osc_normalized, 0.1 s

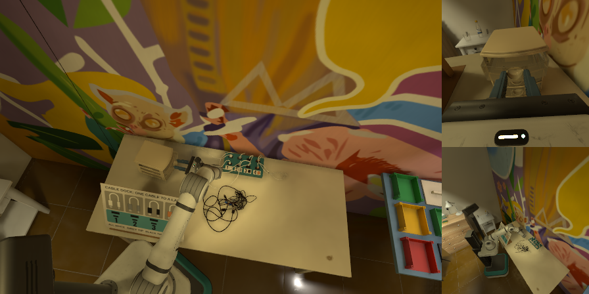R 558 348 867, -35 91 -24, 93 36 0, 30. Base. Camera 173 -166 2194, 41 26 -87, 62 -78 6

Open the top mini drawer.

[0.031, -0.078, 0.000, 0.000, 0.000, 0.000, 0.98, 0.000, 0.000, 0.000]
